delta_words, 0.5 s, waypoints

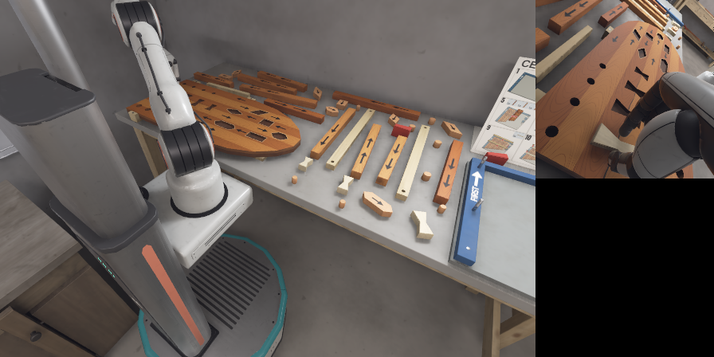R -418 486 1087, 0 100 0, 83 0 -55, 13, tips 22 43 177, 22 92 178, 9 63 93, -15 60 82, -31 58 74. Base. Camera 1409, -1 69 73, 100 1 0

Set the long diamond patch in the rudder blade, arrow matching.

R right 44 up 23 away 2 ccw 1 open 22t500485500i500514500m499499511r500497511l501498508 B500500500
